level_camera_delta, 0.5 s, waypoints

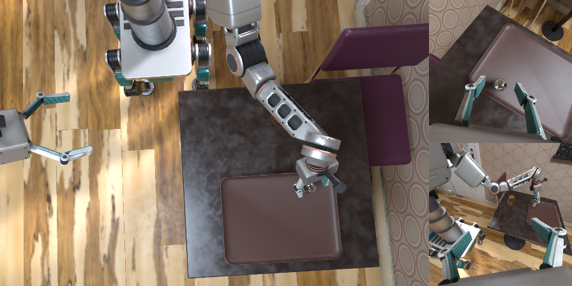R -327 745 120, 78 56 29, 47 -23 -85, 144. L 303 1024 -44, 18 90 -41, -92 0 -40, 77. Camera 1125, -1 100 9, 100 1 0

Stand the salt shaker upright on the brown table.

R500500500 L501508498500500500460
